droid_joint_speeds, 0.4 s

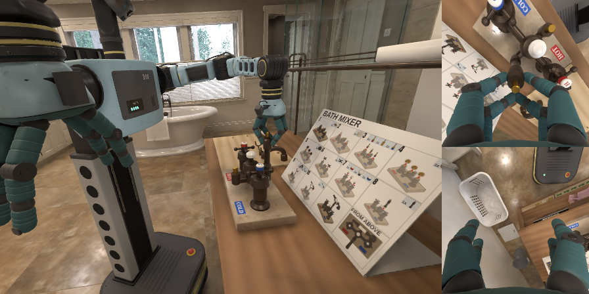R joints -38 85 64 116 -82 115 113, 345 -429 304, 0 0 -100, 0 100 0, 112, tips 19 -66 131, 19 66 131, -19 66 131, -19 -66 131. L joints 98 15 -99 69 100 -87 32, 548 51 196, 0 0 -100, -93 36 0, 20, tips 19 18 130, 19 -18 130, -19 -5 126, -19 5 126. Torso joints 650. Base. Camera 586 -578 416, -30 89 -36, 95 29 -7

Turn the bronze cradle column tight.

[0.00, -0.01, 0.00, 0.01, 0.00, 0.00, 0.00, 0.00, 0.000, 0.000, 0.000, 0.000, 0.000, 0.000, 0.000, 0.000, 0.000, 0.000, 0.000, 0.000, -0.07, -0.16, 0.09, -0.23, -0.08, -0.06, -2.22, 0.95, 0.000, 0.000, 0.000, 0.000, 0.000, 0.000, 0.000, 0.000, 0.000, 0.000, 0.000, 0.000, 0.003, 0.000, 0.000, 0.000]
